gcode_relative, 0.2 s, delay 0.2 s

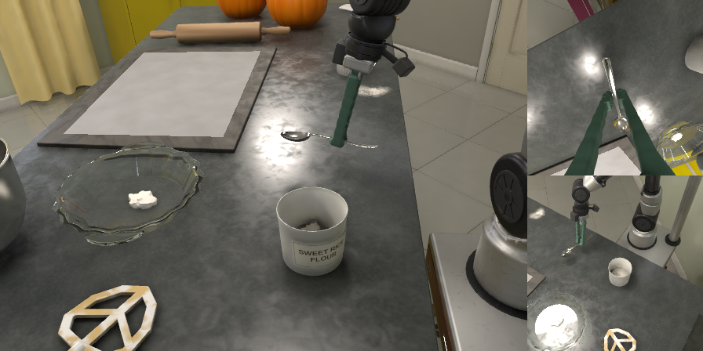R 327 -199 73, 22 4 -98, 25 96 10, 7. Camera 334 570 520, 15 -81 -57, -99 -13 -7

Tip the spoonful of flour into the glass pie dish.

G91 G1 X-16.0 Y-11.2 Z-16.5 A-1.9 B-0.6 C0.4 S0.1
